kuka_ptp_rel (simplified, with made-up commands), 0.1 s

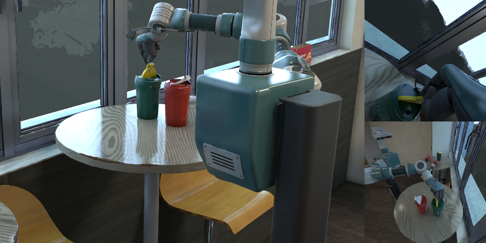R joints 110 42 -106 73 -120 66 -134, 735 -302 1239, 14 -29 -95, 96 -19 20, 0, tips 21 44 81, 17 48 125, 6 44 75, -10 40 66, -23 39 60. Torso joints 806. Camera -730 986 1655, 68 -67 -30, -70 -72 3

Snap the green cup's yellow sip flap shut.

PTP_REL {A1 -0.17, A2 2.22, A3 0.08, A4 3.19, A5 -1.17, A6 -0.64, A7 1.98}
